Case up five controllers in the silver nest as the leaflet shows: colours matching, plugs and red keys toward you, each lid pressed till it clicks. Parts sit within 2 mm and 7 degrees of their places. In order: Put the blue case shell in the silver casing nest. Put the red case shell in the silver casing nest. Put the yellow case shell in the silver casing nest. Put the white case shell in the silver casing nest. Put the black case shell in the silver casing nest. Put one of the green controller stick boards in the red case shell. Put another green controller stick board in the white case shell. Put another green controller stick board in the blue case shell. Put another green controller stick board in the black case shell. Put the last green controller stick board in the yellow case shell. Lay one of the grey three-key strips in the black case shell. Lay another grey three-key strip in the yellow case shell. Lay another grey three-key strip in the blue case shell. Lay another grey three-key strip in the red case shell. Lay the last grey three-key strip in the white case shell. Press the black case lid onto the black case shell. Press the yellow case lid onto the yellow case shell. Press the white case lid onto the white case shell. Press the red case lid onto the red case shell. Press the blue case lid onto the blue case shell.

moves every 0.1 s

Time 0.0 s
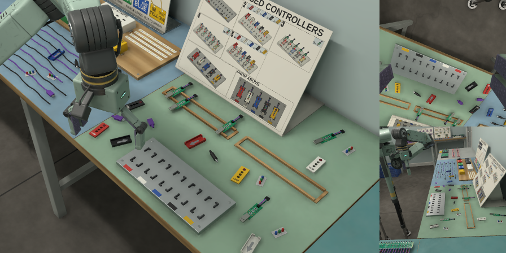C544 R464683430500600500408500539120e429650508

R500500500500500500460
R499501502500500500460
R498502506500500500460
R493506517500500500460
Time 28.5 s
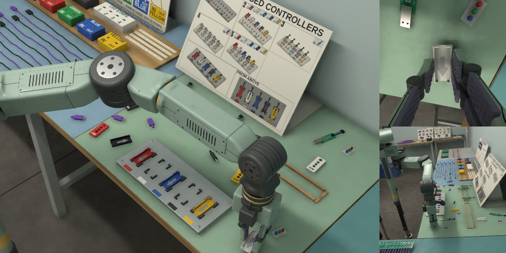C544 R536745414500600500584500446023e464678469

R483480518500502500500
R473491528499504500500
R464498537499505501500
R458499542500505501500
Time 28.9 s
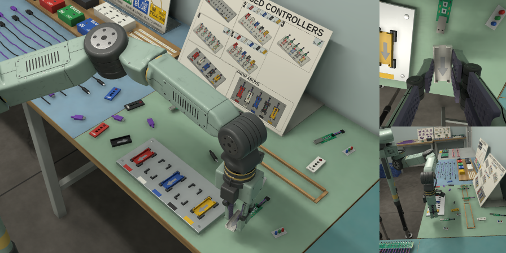C544 R526738425501600500581499442023e459671487

R455500545500506501500
R456500545500506502500
R457500544500506502500
R456501545500506502500
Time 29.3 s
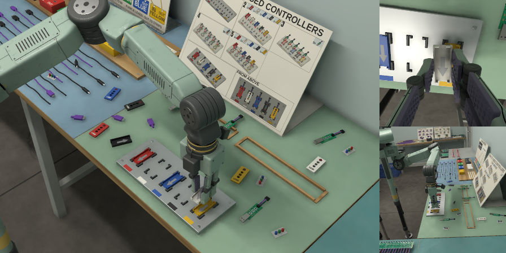C544 R509737442501600500577499436023e446665511

R455502545500506501500
R456503544500506501500
R461506540500505501500
R467508534500504502500
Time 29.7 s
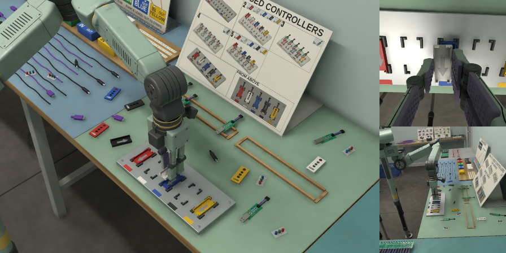C544 R491738460501600500571499430023e429663529

R478507523500503502500
R488505512500502501500
hold
hold
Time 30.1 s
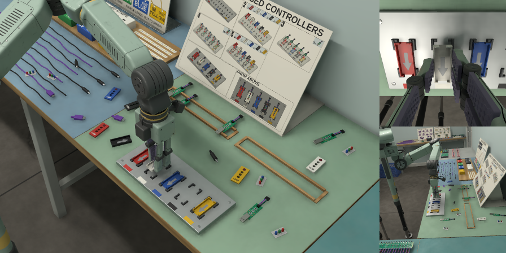C544 R483741469500600500568500427023e422663534

R500500500
hold
hold
R500501500
R500503500
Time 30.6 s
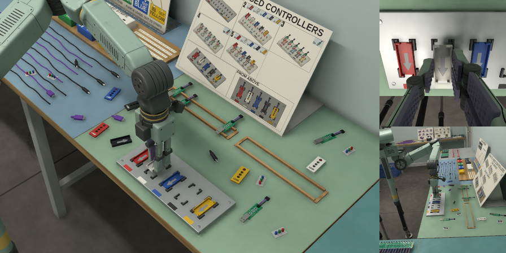C544 R483741469500600500568500427023e422663534

R500506500501500499500
R499508500
R499507500
R500506500
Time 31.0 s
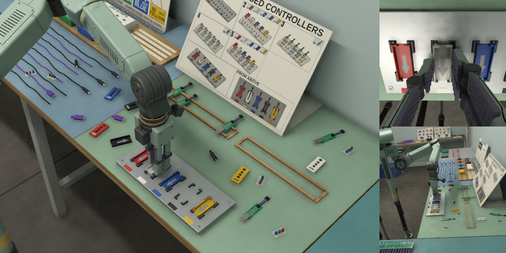C544 R483744469501600501568500427023e423664534

hold
R500502500500500500510
R500501500500500500507
hold
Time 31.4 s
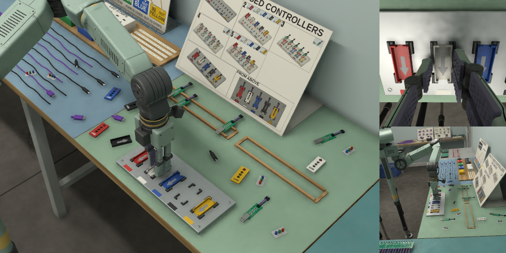C544 R483745469501600501568500427027e423664534

hold
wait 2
R500496500
R499490500
R497484503500501500500
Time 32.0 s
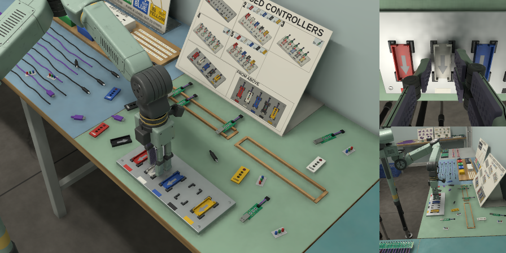C544 R483744469501600501568500427030e423663534

R493481507500503500506e489502508
R484487518500508500500e478507516
R474495530500513501500
R464501539500517501500
